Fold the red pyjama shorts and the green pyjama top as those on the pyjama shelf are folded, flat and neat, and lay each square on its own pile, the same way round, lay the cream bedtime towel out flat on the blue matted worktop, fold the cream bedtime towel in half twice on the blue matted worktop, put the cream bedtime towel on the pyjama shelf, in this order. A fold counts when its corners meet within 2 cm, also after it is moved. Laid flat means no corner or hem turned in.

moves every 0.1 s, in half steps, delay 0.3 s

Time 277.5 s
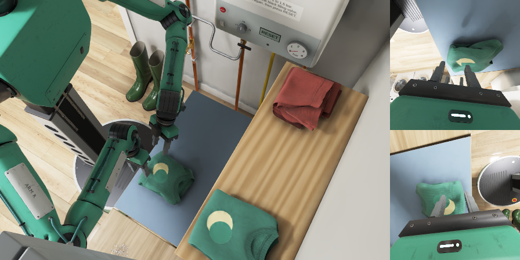C566 R436794339508595471412521543047e404719270 L453792360475585454568482429049e468749478

R498540496 L493550496495500497500
R497536498 L497544498
R497530501 L497536501498500496500
R500524500 L499530502
R500522500e506504506 L500526500
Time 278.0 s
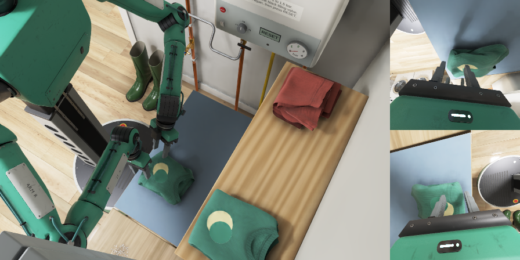C566 R436801338508595471412521544047e403722270 L452800359476585453568481429046e466751478

R499520502500498500500 L500520500
R500514500 L500514500
R500510500 L500508500
R499506502
L497502501
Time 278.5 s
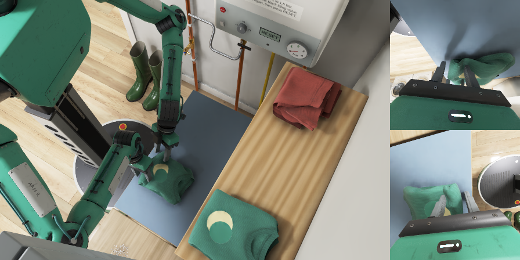C566 R436808338508595471412521543047e403724272 L452808359477585452568479429046e463754477

hold
hold
hold
R501498498500500500494 L501502498500500500495
R505500496498500499488 L503504495500500500489
R508500495 L505504492498500499500
